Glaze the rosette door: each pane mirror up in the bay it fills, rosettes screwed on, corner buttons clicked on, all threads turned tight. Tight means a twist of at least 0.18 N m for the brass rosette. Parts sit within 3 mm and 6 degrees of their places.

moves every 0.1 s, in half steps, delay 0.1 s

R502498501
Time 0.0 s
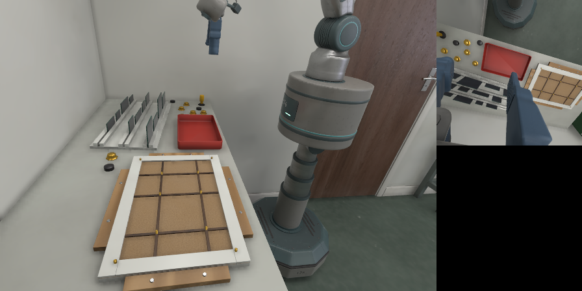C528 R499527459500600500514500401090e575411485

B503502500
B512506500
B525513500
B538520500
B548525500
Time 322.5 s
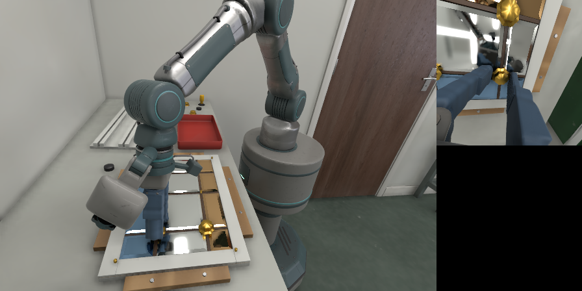C528 R479598329504598481522480405033e529494410

R518498510500376500500
R513498514500378500500
R513498518500378500500
R510498519500378500500
R506496519500378500500
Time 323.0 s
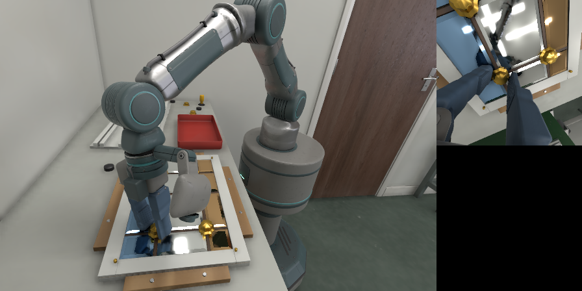C528 R482598332519598494594481473033e525500406

R501496519502378501500
R498498520502378501500
R495498518502378501500
R491498516502378501500
R488496514502378501500
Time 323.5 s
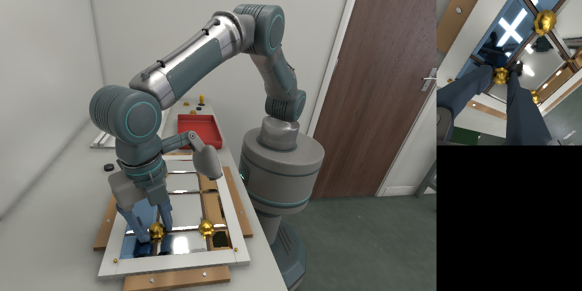C528 R481598336514598513570481569033e525505401

R487498511502378501500
R485498508502380501500
R485498503502378501500
R484496500499382502500
R490498497499402502500
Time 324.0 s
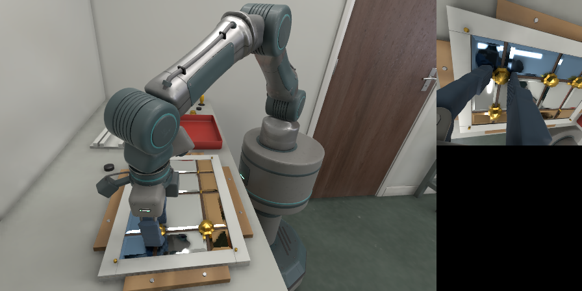C528 R477598337495598519475480595033e529502400

R496498495499428502467
R498500495502460501500
hold
hold
hold
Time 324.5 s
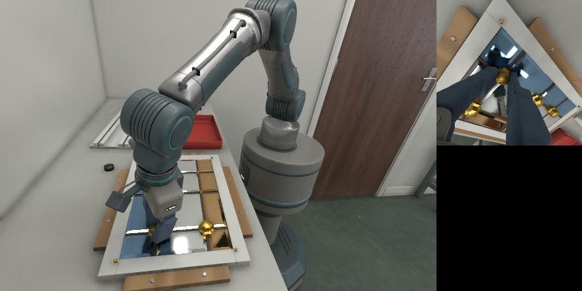C528 R476599336489598517444480581023e531501400

hold
R501496503497504501500
R503496504497524501500
R507496504500550500500
R511496506500582500500
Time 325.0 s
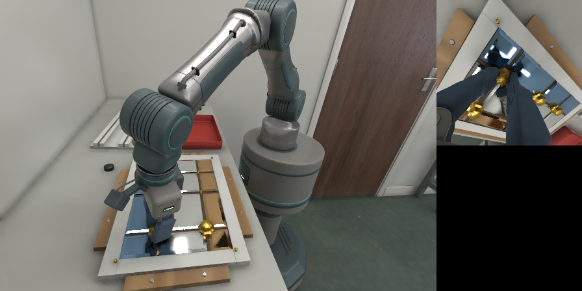C528 R476599336491598518458480589022e530502400

R513496505500606500500
R515498501500620500500
R516498500498624499500
R514498499498624499500
R514498496499622497500
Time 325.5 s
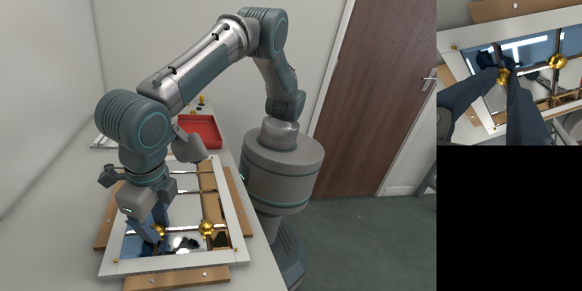C528 R479599335510598516551481584022e525506399

R510498494501622498500
R509498491501624498500
R507498490499624497500
R505496491499624497500
R503496490499624497500
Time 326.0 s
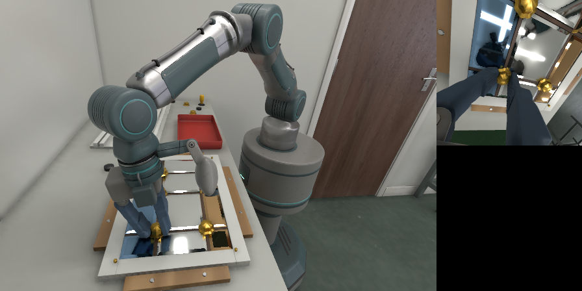C528 R481599332519598499598481498022e524502404

R500498491499624497500
R498498492499624497500
R495498493499622497500
R493498496499622497500
R492498498498624499500
